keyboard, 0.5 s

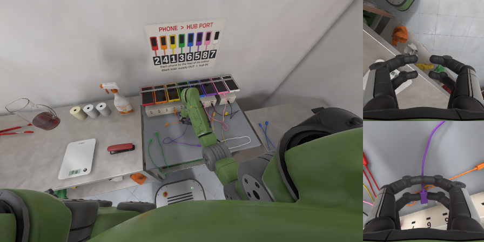R 44 699 428, 0 100 1, -98 -1 19, 0, tips 19 -6 131, 18 4 130, -18 13 129, -18 -12 127. L -571 641 -41, 0 100 0, -55 0 -84, 21, tips 18 18 131, 18 -18 130, -18 -19 130, -18 19 131. Base. Camera 744, 0 85 53, 100 0 0

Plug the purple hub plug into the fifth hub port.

R> d18 f36 s27 e18 index 0 0 2 L> x1
